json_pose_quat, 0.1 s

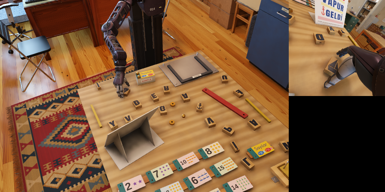R 622 -447 23, 16 16 -97, 71 -70 0, 81, tips 13 -11 103, 20 89 104, 5 90 105, -8 34 56, -18 32 50. Base. Camera 1677 -696 1005, -68 24 -70, 39 92 -7
{"arm": {"position": [0.622, -0.447, 0.023], "rotation": [0.043, -0.916, -0.385, -0.105], "gripper": 0.081, "thumb": [0.013, -0.011, 0.103], "index": [0.020, 0.089, 0.104], "middle": [0.005, 0.090, 0.105], "ring": [-0.008, 0.034, 0.056], "little": [-0.018, 0.032, 0.050]}, "base": [0.000, 0.000, 0.000]}

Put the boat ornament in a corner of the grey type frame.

{"arm": {"position": [0.623, -0.447, 0.022], "thumb": [0.013, -0.010, 0.103], "ring": [-0.009, 0.034, 0.056], "little": [-0.017, 0.032, 0.050]}}
